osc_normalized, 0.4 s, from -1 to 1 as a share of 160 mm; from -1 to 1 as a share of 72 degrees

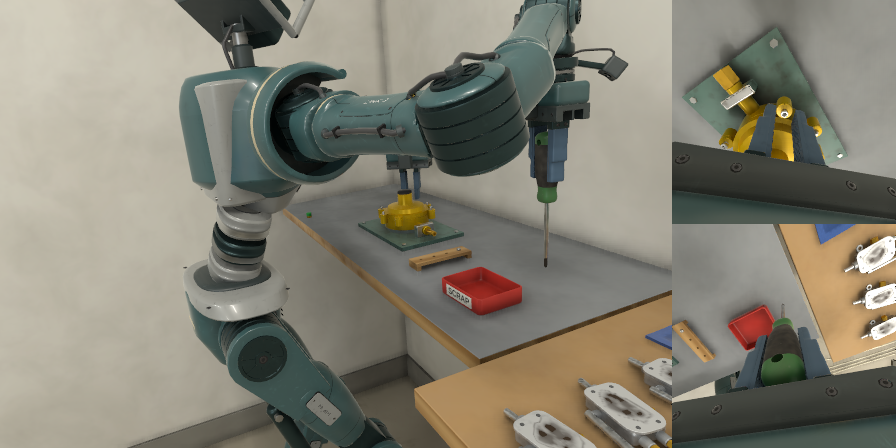R 319 -418 229, -2 -1 -100, -32 -95 2, 32. L 465 121 81, 0 -1 -100, 63 -78 1, 20. Base. Camera -234 -866 380, 41 87 -29, 88 -45 -11

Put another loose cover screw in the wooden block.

[0.000, 0.000, 0.000, 0.000, 0.000, 0.000, 1.00, 0.001, 0.003, -0.047, 0.000, 0.000, 0.000, 0.64, 0.000, 0.000, 0.000]
